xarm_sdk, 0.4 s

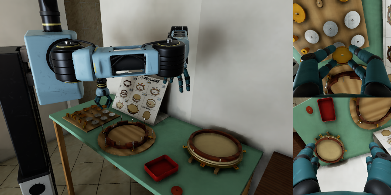R 522 -125 363, 0 0 -100, 0 100 0, 112, tips 19 -66 131, 19 66 131, -19 66 131, -19 -66 131. L 304 364 101, 0 0 -100, 100 2 0, 26, tips 19 21 131, 19 -21 131, -19 -20 131, -19 21 131. Base. Camera 8 -817 651, 43 82 -38, 89 -46 0
right.set_servo_cartesian([522.0, -125.3, 363.2, -179.8, -0.1, 179.9])
right.set_gripper_position(850)
right.move_thumb(18.6, -65.9, 131.2)
right.move_index(18.6, 65.7, 131.2)
right.move_middle(-18.6, 65.7, 131.2)
right.move_ring(-18.6, -65.7, 131.2)
left.set_servo_cartesian([303.5, 363.8, 101.3, -180.0, 0.0, 91.0])
left.set_gripper_position(202)
left.move_thumb(19.4, 21.5, 130.6)
left.move_index(18.6, -21.2, 130.8)
left.move_middle(-18.6, -20.0, 130.6)
left.move_ring(-18.6, 21.2, 130.8)
base.move(0.0, 0.0, 0.0)

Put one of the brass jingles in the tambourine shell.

right.set_servo_cartesian([521.7, -125.4, 363.8, -179.9, -0.1, 180.0])
left.set_servo_cartesian([362.5, 259.8, 102.2, -179.9, 0.3, 87.2])
left.set_gripper_position(91)
left.move_thumb(18.6, 11.2, 127.5)
left.move_index(18.6, -4.7, 124.7)
left.move_middle(-18.6, -5.2, 125.3)
left.move_ring(-18.6, 4.8, 124.7)
base.move(-0.1, -0.1, 0.0)
